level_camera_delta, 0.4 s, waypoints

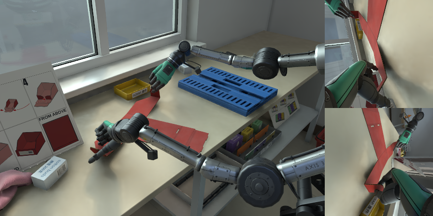R -36 551 1080, -55 78 29, -35 10 -93, 0, tips 16 41 122, 17 52 124, 7 45 63, -10 43 56, -22 42 51. L -206 567 687, -76 64 -6, -5 -15 -99, 63, tips 15 7 124, 14 -99 125, 6 -43 74, -10 -40 66, -22 -39 59. Base. Camera 1410, 0 51 86, 100 0 0

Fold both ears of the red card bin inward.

R500500500t503521491i504479490m500500500r500499500l500500500 L498507502501500497499t500500500i500499500m500500500r500500499l501500500 B500500500
